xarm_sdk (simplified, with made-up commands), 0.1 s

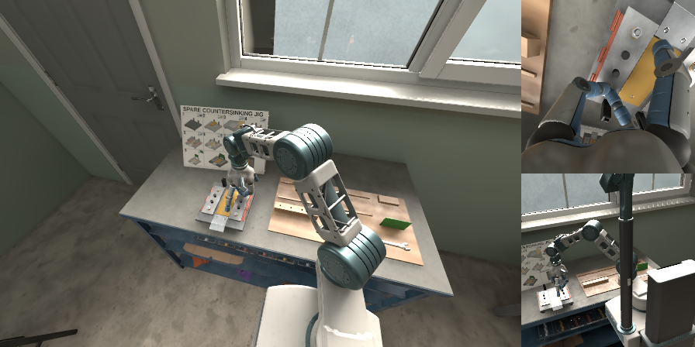R 476 371 60, -5 -2 -100, 36 93 -4, 0, tips 0 -8 155, 98 0 155, 0 6 155, -97 0 156. Base. Camera 16 182 728, 65 16 -74, 24 -97 0
arm.set_servo_cartesian([476.3, 371.4, 60.1, -177.8, -2.1, 159.1])
arm.set_gripper_position(0)
arm.move_thumb(0.0, -8.1, 155.2)
arm.move_index(98.0, 0.0, 155.2)
arm.move_middle(0.0, 6.2, 154.8)
arm.move_ring(-97.3, 0.0, 156.2)
base.move(0.0, 0.0, 0.0)

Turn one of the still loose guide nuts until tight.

arm.set_servo_cartesian([476.3, 371.6, 59.9, -177.8, -2.1, 159.1])
arm.move_thumb(0.0, 16.1, 137.1)
arm.move_index(97.6, 0.0, 155.4)
arm.move_middle(0.0, -28.7, 123.8)
arm.move_ring(-97.2, 0.0, 156.2)
